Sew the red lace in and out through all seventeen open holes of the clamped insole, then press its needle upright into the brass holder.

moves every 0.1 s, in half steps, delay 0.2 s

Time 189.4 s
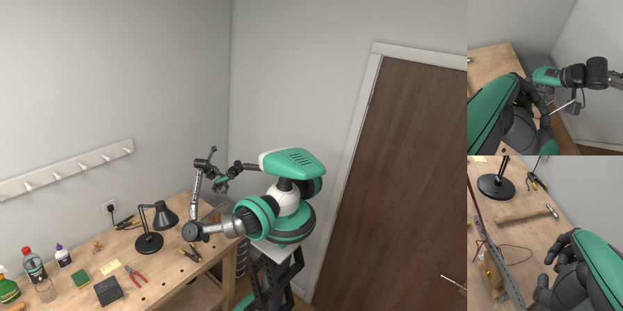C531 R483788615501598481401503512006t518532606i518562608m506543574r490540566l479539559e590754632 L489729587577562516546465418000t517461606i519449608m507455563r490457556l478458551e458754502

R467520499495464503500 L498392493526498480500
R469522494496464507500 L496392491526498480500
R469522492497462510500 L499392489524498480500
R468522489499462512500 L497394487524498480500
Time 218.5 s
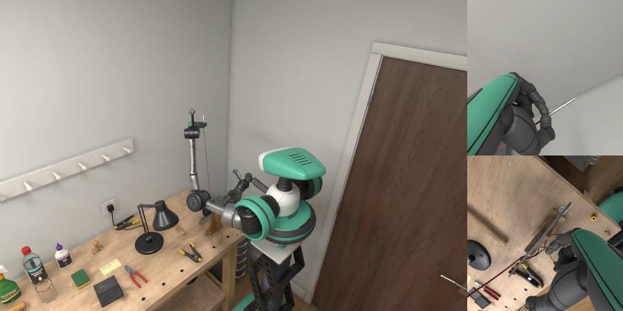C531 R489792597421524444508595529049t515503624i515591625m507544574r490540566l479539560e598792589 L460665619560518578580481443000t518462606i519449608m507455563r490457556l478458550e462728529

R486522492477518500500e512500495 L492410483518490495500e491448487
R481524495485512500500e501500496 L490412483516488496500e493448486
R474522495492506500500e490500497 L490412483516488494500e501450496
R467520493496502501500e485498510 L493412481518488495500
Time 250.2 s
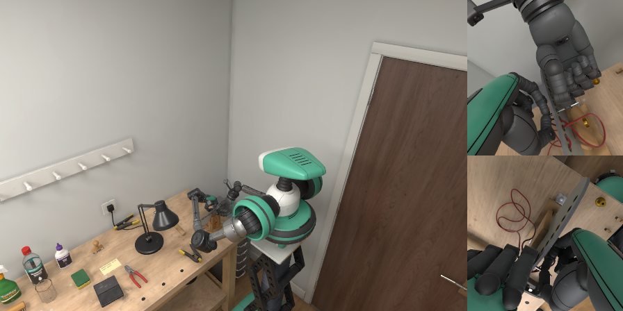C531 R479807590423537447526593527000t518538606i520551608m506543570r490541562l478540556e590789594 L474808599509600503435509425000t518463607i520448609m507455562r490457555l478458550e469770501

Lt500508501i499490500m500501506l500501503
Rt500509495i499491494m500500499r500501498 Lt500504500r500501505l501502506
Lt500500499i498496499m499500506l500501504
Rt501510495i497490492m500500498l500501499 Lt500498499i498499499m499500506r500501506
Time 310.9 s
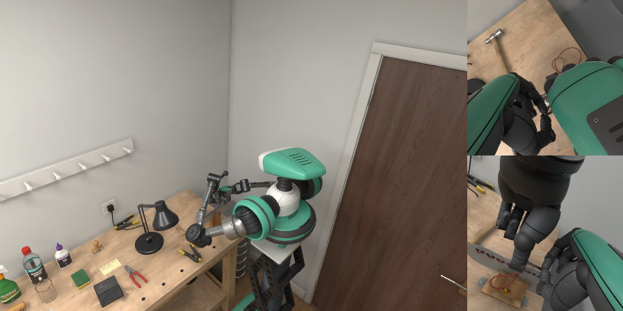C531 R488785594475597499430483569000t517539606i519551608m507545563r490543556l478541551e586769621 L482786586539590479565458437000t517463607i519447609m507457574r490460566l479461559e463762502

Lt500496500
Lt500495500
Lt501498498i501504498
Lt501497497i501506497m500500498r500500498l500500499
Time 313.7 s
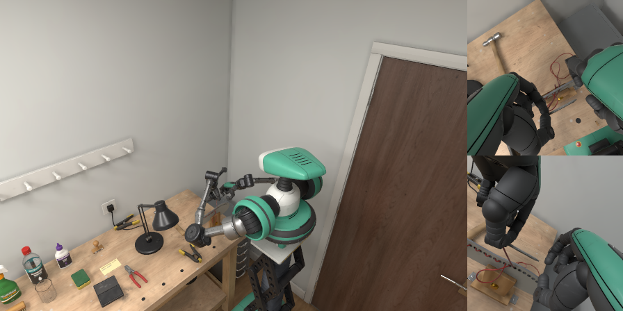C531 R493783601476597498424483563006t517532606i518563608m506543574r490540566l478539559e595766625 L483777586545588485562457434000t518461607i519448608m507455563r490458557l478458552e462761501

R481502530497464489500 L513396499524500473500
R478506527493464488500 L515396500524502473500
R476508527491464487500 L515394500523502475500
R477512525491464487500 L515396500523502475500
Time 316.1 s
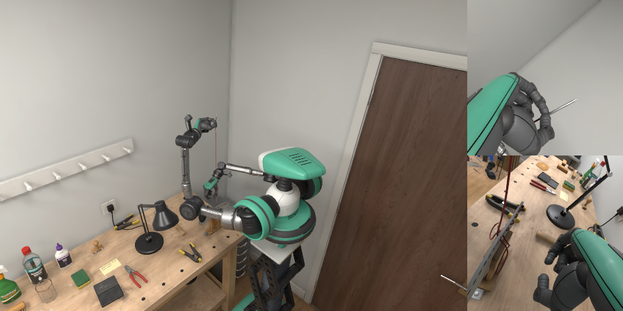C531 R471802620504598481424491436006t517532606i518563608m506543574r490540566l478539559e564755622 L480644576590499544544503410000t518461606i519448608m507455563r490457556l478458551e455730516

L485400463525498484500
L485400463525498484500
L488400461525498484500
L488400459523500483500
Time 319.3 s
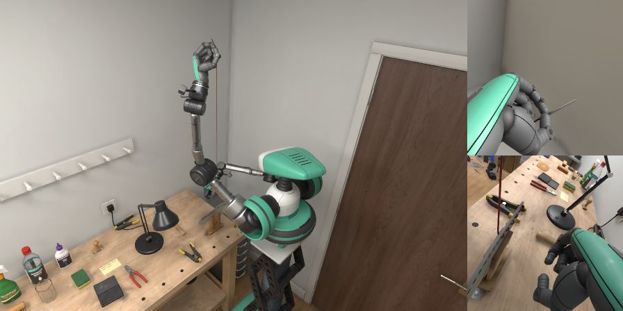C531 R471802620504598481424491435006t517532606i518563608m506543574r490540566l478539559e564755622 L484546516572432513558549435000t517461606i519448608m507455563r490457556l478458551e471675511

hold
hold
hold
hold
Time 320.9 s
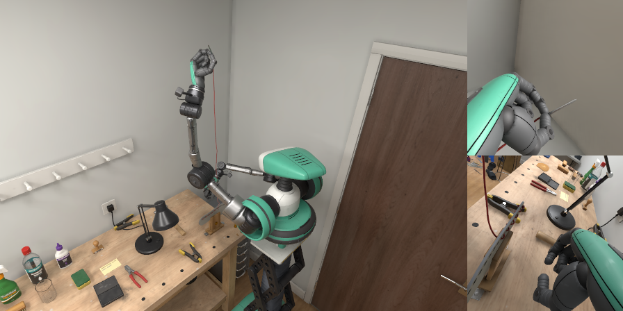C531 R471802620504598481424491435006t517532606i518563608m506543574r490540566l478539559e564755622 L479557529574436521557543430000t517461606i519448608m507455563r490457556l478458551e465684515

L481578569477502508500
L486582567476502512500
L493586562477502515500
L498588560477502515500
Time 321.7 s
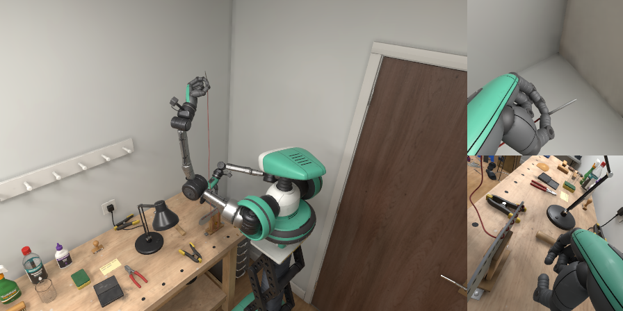C531 R471802620504598481424491435006t517532606i518563608m506543574r490540566l478539559e564755622 L474591555582455536551528418000t517461606i519448608m507455563r490457556l478458551e459704520

L514598541478500506500
L514600541479500502500
L514602539478500498500
L517602538477502494500
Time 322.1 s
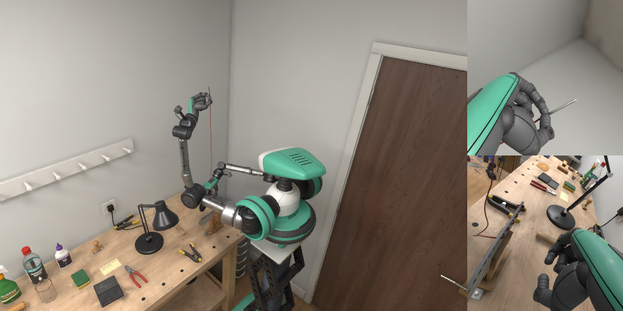C531 R471802620504598481424491435006t517532606i518563608m506543574r490540566l478539559e564755622 L476614566585468542549516414000t517461606i519448608m507455563r490457556l478458551e456721520

L517602536478502490500
L518602534480500490500
L519604530480500490500
L521604529477502492500
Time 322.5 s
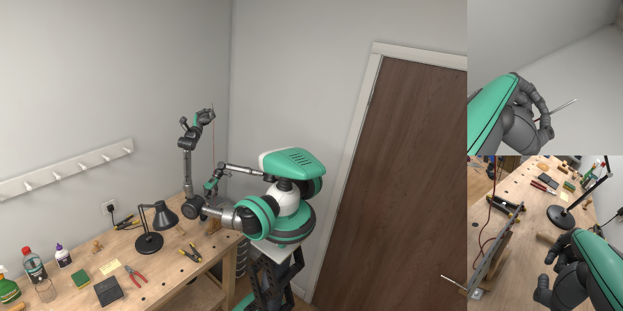C531 R471802620504598481424491435006t517532606i518563608m506543574r490540566l478539559e564755622 L479636574583469547549500413000t517461606i519448608m507455563r490457556l478458551e457738517

L522606525477504492500
L523606523477502492500
L523606521475502491500
L522604516475502491500
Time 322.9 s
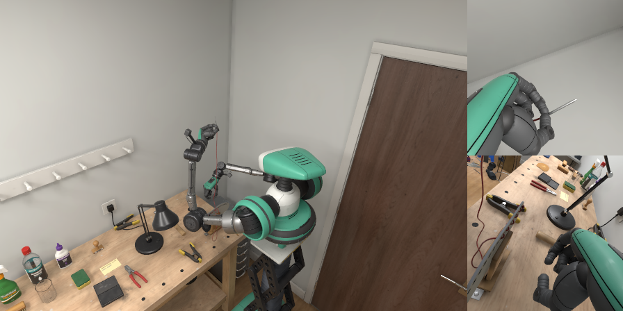C531 R471802620504598481424491435006t517532606i518563608m506543574r490540566l478539559e564755622 L484658579581471550547483414000t517461606i519448608m507455563r490457556l478458551e461753512

L521606514473504493500
L519608513472504495500e526550466
L514608510471502494500e524546463
L511606505469502494500
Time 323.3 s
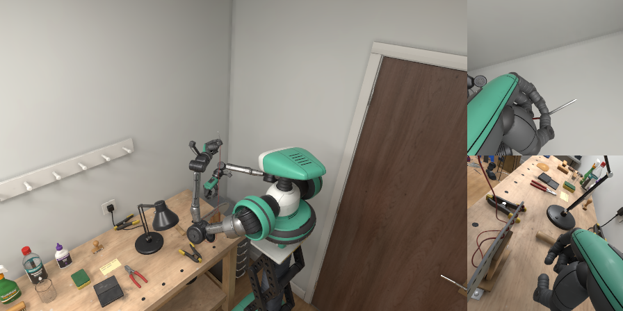C531 R471802620504598481424491435006t517532606i518563608m506543574r490540566l478539559e564755622 L488680583580475554545465418000t517461606i519448608m507455563r490457556l478458551e465765504

L511606499466502495500
L512606495466502497500
L511608491464502496500
L511608489462502496500
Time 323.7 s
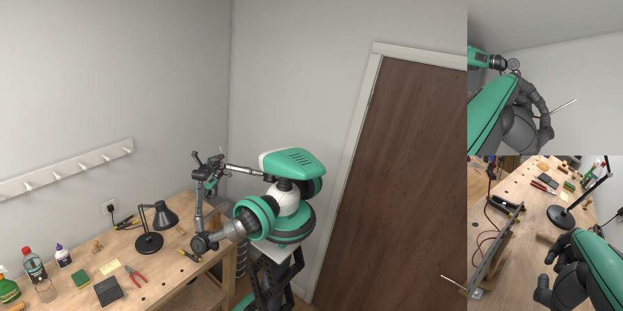C531 R471802620504598481424491435006t517532606i518563608m506543574r490540566l478539559e564755622 L490700584580483557542448426000t517461606i519448608m507455563r490457556l478458551e469771497

L511606489461500498500
L511604491461500500500
L511602491459500499500e507504467
L509602490459500497500
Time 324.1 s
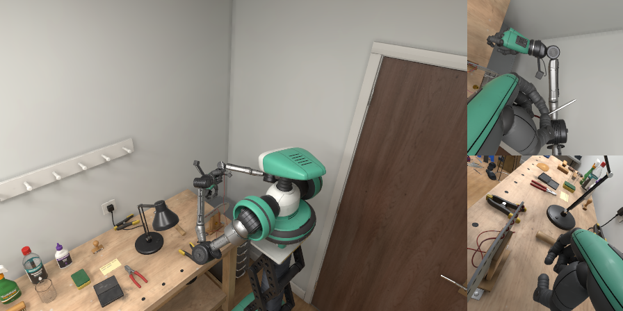C531 R471802620504598481424491435006t517532606i518563608m506543574r490540566l478539559e564755622 L492723582580496560540429442000t517461606i519448608m507455563r490457556l478458551e472774486

R501500498 L511602491459498497500
R503502495 L510602492461494498500
R505504489500498500500 L513602497461490498500
R509506482500496500500 L514602502464486496500
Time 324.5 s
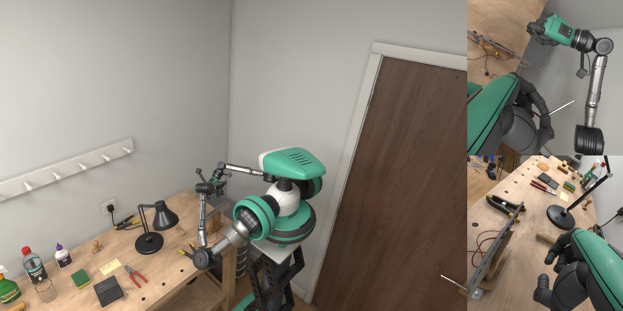C531 R471802620504598481424491435006t517532606i518563608m506543574r490540566l478539559e564755622 L495748580580513559538413468000t517461606i519448608m507455563r490457556l478458551e474775478

R512508472500494500500 L515602506468478495500
R516512465500494500500 L516600509471474494500
R517512459500492500500 L518598511473470493500
R520512456500492500500 L520598512475470493500
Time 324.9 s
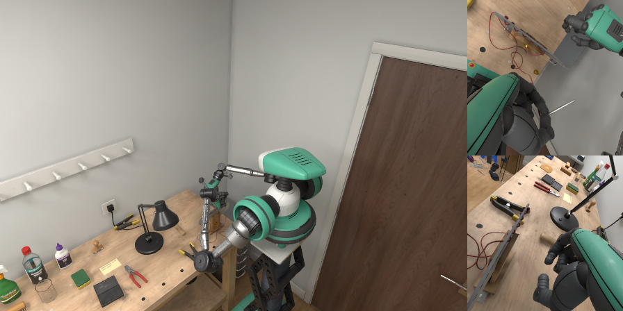C531 R472804616505598481426491433006t517532606i518563608m506543574r490540566l478539559e566757622 L497767580574524562538408491000t517461606i519448608m507455563r490457556l478458551e476776475

R519510460500494500500e521510506 L518598511479470494500t502485492i504517485
R520508466500496500500 L515594512481472495500
R515502477 L511582513485478496500
R512502487 L505568514490484497500
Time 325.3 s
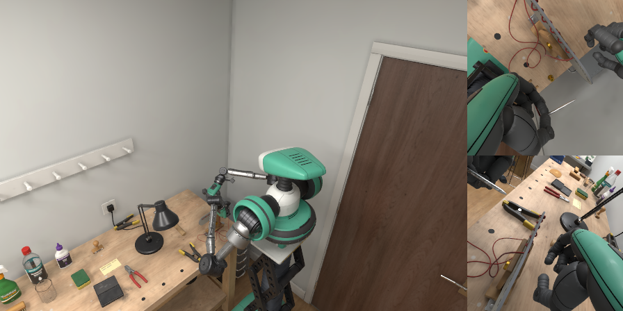C531 R476806607506598482429491430006t517532606i518563608m506543574r490540566l478539559e571760622 L500788583562532572532406515000t518461606i519448608m507455563r490457556l478458551e482781474

R506502493 L497550510494490498500
R503500497 L494534507
L495520505
L497510503
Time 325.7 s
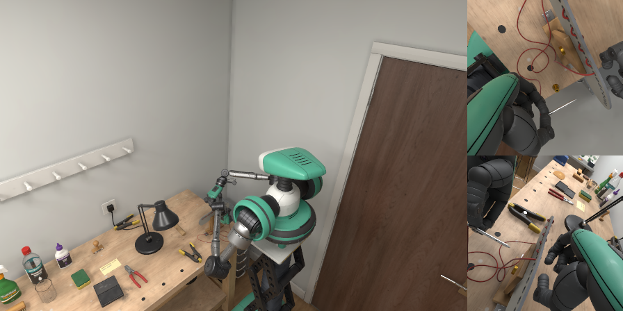C531 R479807604505598482430491429006t517532606i518563608m506543574r490540566l478539559e573762623 L501803586553537576527407526000t518461606i519448608m507455563r490457556l478458551e487784474

L499504502
L500500500
hold
hold
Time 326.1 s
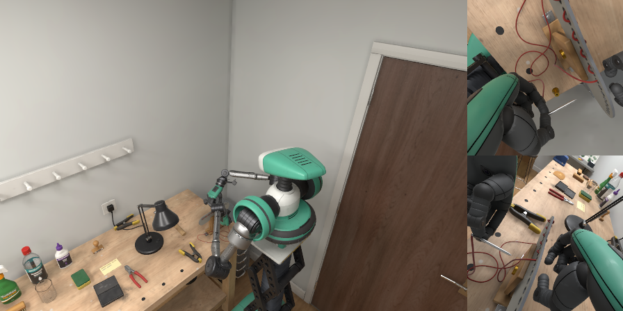C531 R479807604506598482430491429006t517532606i518563608m506543574r490540566l478539559e574762623 L500806587553537576527407526000t518461606i519448608m507455563r490457556l478458551e487784475

hold
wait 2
L497498503
L494498507
R500500500499498498500 L486498513502498501500
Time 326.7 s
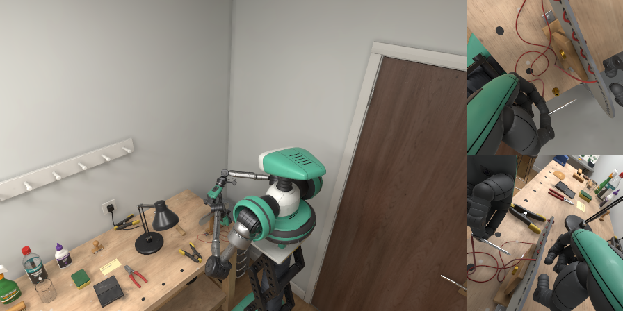C531 R479807604506598482430491429006t517532606i518563608m506543574r490540566l478539559e574762623 L500806587553537576527407526000t518461606i519448608m507455563r490457556l478458551e487784475

R498500499 L481498516
L478498519
R501500498 L480498521501500502500
L483498518
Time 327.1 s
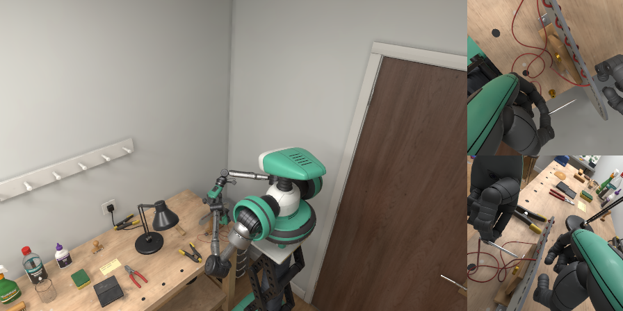C531 R479807604507598481431491429006t517532606i518563608m506543574r490540566l478539559e572761623 L497806589552537577527407526000t518461606i519448608m507455563r490457556l478458551e486784478

L486498515
L486500513
L486500515
L481500518
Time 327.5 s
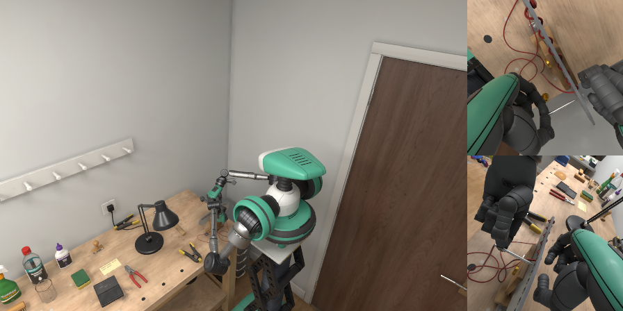C531 R479807604507598481431491429006t517532606i518563608m506543574r490540566l478539559e573761623 L494806593552537577528407525000t518461606i519448608m507455563r490457556l478458551e485784480

L480498520
L481500518
L486498515
L489500509t502486493i504518484
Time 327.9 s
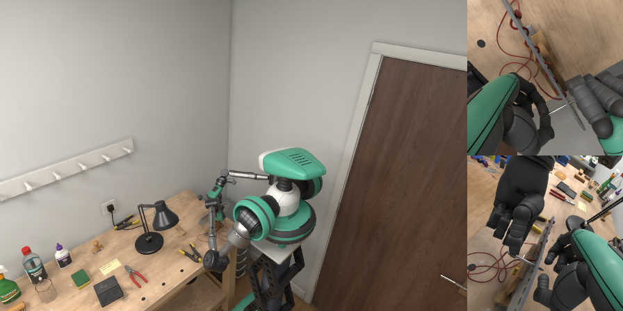C531 R479807604507598481431491429006t517532606i518563608m506543574r490540566l478539559e573761623 L490806597552537577528407525000t518461606i519448608m507455563r490457556l478458551e484784485

L495500505t502485490i503515489l501500500
L498500501t502488493i503512492
Lt501491495i502510494m500501502r500501501l501500501
Lt501490494i502510493r500501502l501501502
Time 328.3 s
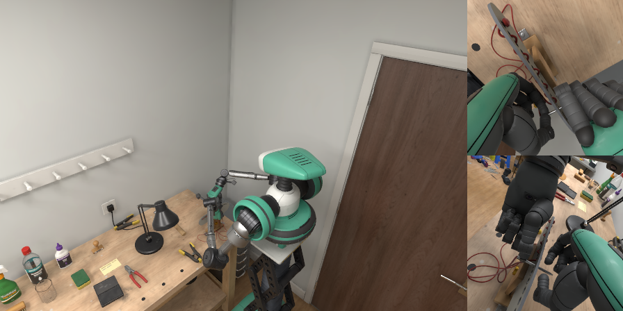C531 R479807604507598481431491429006t517532606i518563608m506543574r490540566l478539559e573761623 L488806599552537577528407525000t518461606i519448608m507455563r490457556l478458551e484784486

hold
hold
hold
Rt500501500i500498500
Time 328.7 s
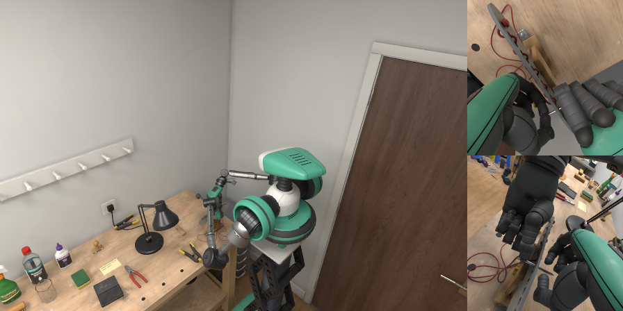C531 R479807604507598481431491429006t517532606i518563608m506543574r490540566l478539559e573761623 L488806599552537577528407525000t518461607i520448609m507456565r490458558l479459553e484784486

Rt500505500i501495500 Lt501489493i501511492m500500501r500500501
Ri501495500
Ri501495500 L500498500t502488493i502512492
Ri500495500 Lt502487492i502513491r500500499
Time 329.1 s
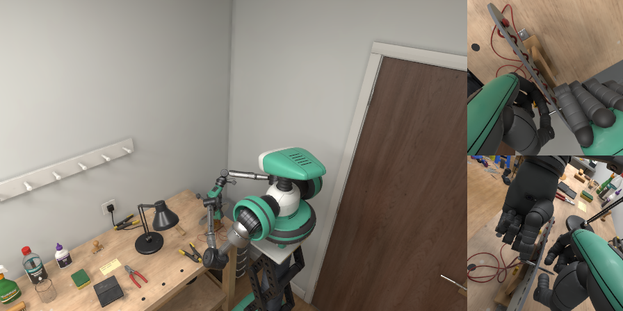C531 R479807604507598481431491429002t517534606i518560608m506543574r490540566l478539559e573761623 L488806599552537577528407525000t518461607i520448609m507456565r490458559l479459553e484784486

Rt500501500i500495500
Rt500502500i500495499
Rt500503500 Lt502486491i503514490m500500499
Rt501503497i501496497m500500499r500500499
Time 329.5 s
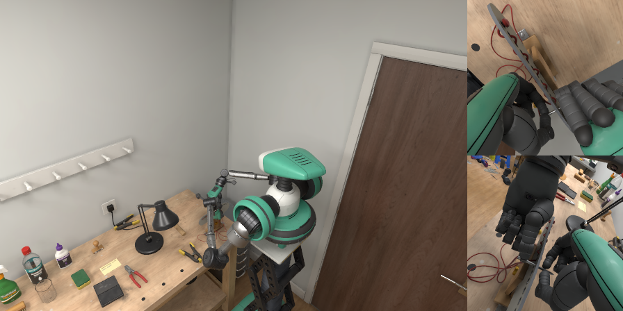C531 R479807604507598481431491429000t517537607i519555608m506543574r490540566l478539559e573761623 L488806599552537577528407525000t517461607i519448609m507456566r490458558l479459553e484784486

Rt501509493i502490493m500500497r500500497l501501498 Lt502485490i503515489r500500499l500499499
Rt502514490i503486490m500500497
Rm500500497r500500497l501500497 Lt502483489i503516488m500499499
Rt502514492i502486491m500500497r500500497l500500498
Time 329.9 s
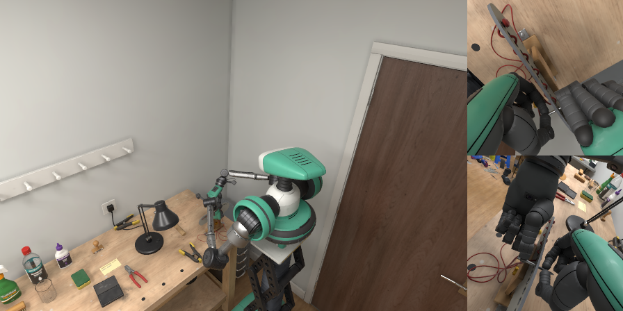C531 R479807604507598481431491429000t518539605i520551607m506543572r490540564l479539558e573761623 L488806599552537577528407525000t518461607i519448609m507456565r490458558l479459552e484784486

Rm500500497r500500497l500500498 Lm500500498r499499499l500500499
Rm500500497r500500497l500500498
hold
Rt502515491m500500497r500501497l500501498 Lt502484490i503515489m500500501
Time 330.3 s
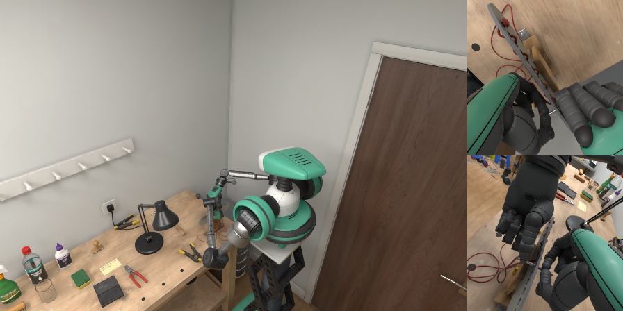C531 R479807604507598481431491429000t518539605i520551607m506543569r490540561l479540556e573761623 L488806599552537577528407526000t518461607i519448609m507455564r490457557l478458552e484784486

Lt501492495i501506494m500501504r500500502l500500502
Rm500500497l500501498 Lt500503500i499495498m499501509r501502506l501502507
Rm500501498r499501499l500501498 Lt500508500i499490499m499501508r501503508l501502505
Lt500510501i499489500r500501504l500501503
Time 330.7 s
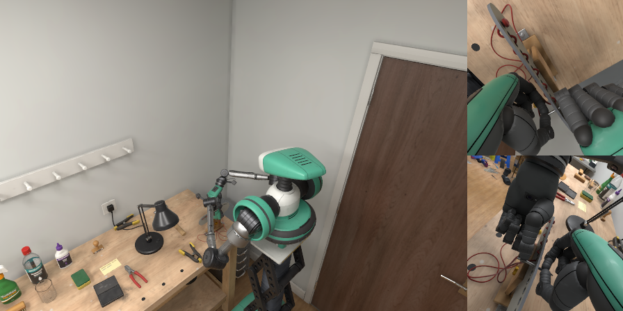C531 R479807604507598481431491429000t518539605i520551607m507543565r490541557l478541553e573761623 L488806599552537577528407525000t518460606i519447608m507457567r490458559l478459554e484784486

Lt500506500i499494501m500500502r500500502l500500502
Rm500501499r500501499 Lm500500502r500500502
Lr500500502
Ll500500501
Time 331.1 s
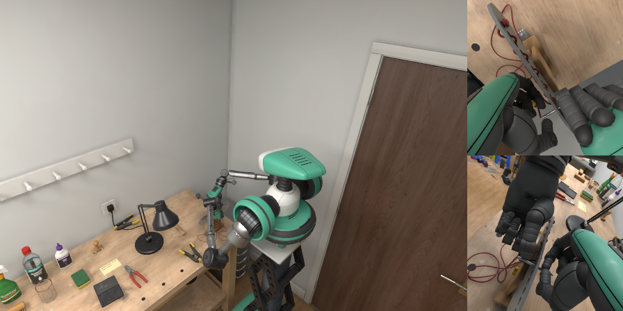C531 R479807604507598481431491429000t518539605i520551607m507545563r490542557l478541551e573761623 L488806599552537577528407525007t518469606i518437608m506457573r490459564l478460558e484784486

Lr500500501
L499498498l501500501
L498496491
R498500501 L494492484500502500500
R492500506 L490488477499506502500
R486498513500502500500 L486482474500512506500
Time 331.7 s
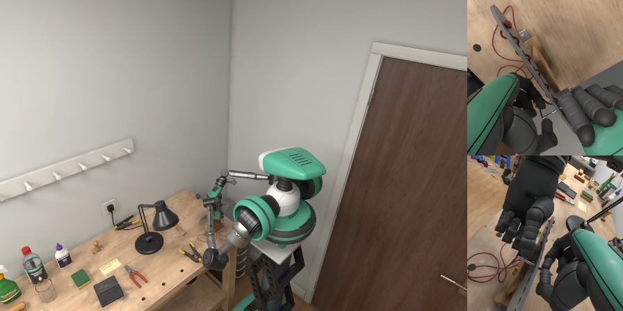C531 R479807604507598481431491429000t518539605i520551607m507545563r490542556l478541551e572761623 L487805597552537577528407525007t518469606i518437608m506457574r490459566l479461559e483783485

R482496520500504500500 L485480473499520510500
R481494524499510502500 L482476474501526513500
R484490522501516502500 L480474476503530513500
R490488522501524502500 L482474476503532513500
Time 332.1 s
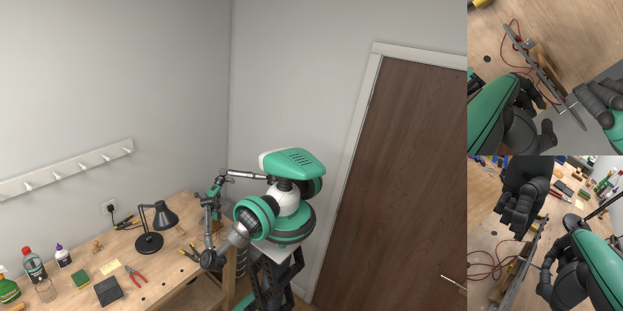C531 R476806607506598481429491430000t518539605i520551607m507545563r490542556l478541551e570760622 L485802592558540571535409522007t518469606i518437608m506457574r490459566l479461559e481781482

R495482519503530505500 L482472476505534512500
R500480516502534509500 L483474477506536510500
R503480513501534511500 L483474479508538510500
R505482512501536511500 L480476480508538510500
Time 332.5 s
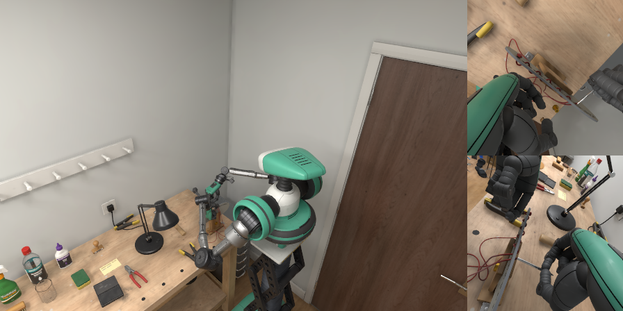C531 R473803612499598482416489446000t517539606i520551607m507545563r490542556l478541551e575761624 L481796586571544555548413508007t518469606i518437608m506457574r490459566l479461559e474776480

R505480514503536513500 L480476482508536508500
R505480514502536515500 L478476488508534508500
R505482512502536515500 L476476496509534511500
R504482509501536513500 L474478503508534515500
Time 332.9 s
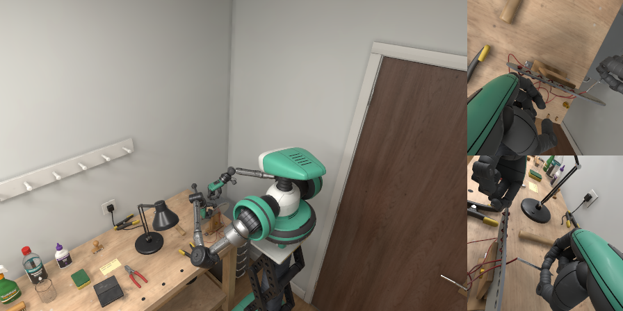C531 R474799615485598485407481469000t517539606i520551607m507545563r490542556l478541551e586763626 L477791581580546538554416490007t518469606i518437608m506457574r490459566l479461559e470772480

R504482509499536512500 L473478509508532517500
R503480505497536510500 L471478515505530520500
R503480503496536507500 L471478517504530522500
R502478499495536505500 L471478517504528524500
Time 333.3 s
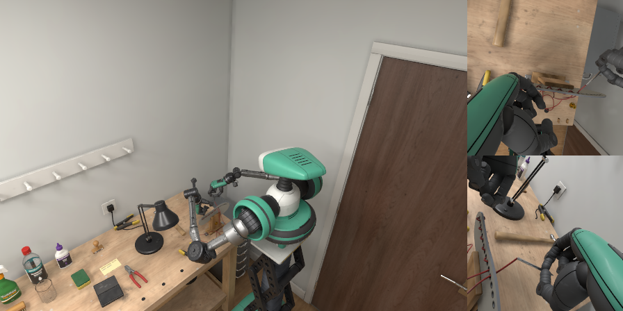C531 R474795617474596490404473494000t517539606i520551607m507545563r490542556l478541551e594765626 L471787582581554522558424472007t518469606i518437608m506457574r490459566l479461559e466768485

R503478495494536500500e506512491 L472478517501526527500
R504476493494536498500 L476480520498526529500
R502476492493536496500 L479484523498524529500
R502478494491536494500t504515490 L483492526498524529500
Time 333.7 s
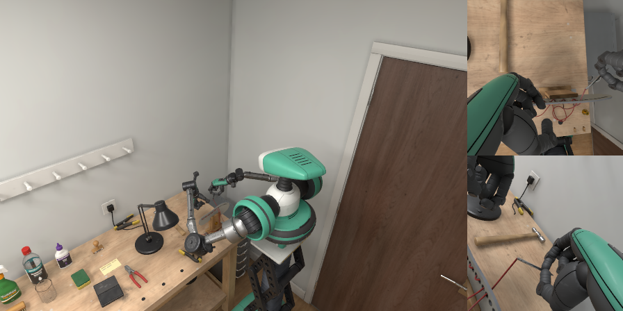C531 R475791616470595494406472520000t517539606i520551607m507545563r490542556l478541551e595768624 L465783586573568507564435459007t518469606i518437608m506457574r490459566l479461559e462763493

R500478494491536494500 L490498530498524531500
R498482491494536492500 L495504534497526528500
R497484489494536492500 L498508537497526526500
R493488488496534493500 L501510535498524524500
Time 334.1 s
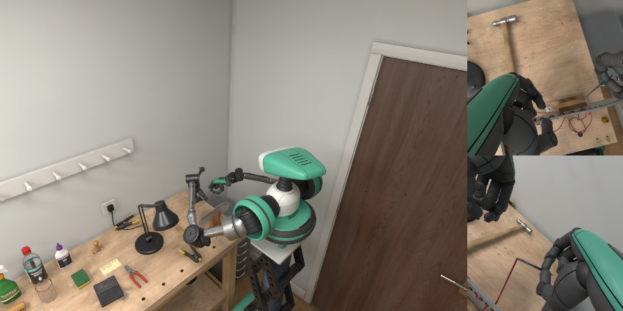C531 R475787615473596495414478545000t517539606i520551607m507545563r490542556l478541551e590771621 L462783591557582493568448448007t518469606i518437608m506457574r490459566l479461559e461759501

R490492485497532495500 L502508532499522518500
R489496487499528498500 L500506523499518512500
R491498489498522499500 L500504515500512508500
R494500492500514500500
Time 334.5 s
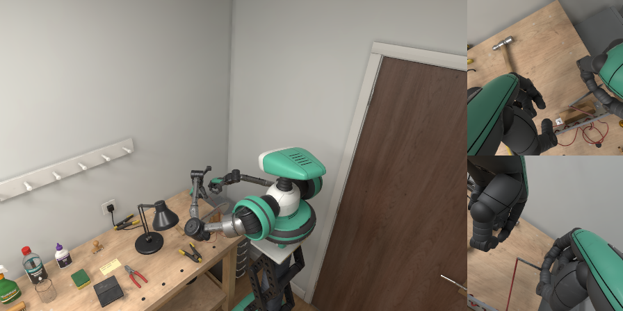C531 R473785613475597498424482563000t517539606i520551607m507545563r490542556l478541551e584772618 L462785597545588484565456439007t518469606i518437608m506457574r490459566l479461559e461757507

R497500495 L501500502
R499500498501502498500 L502500501500500500500
hold
R500500500500500500500 L500500500
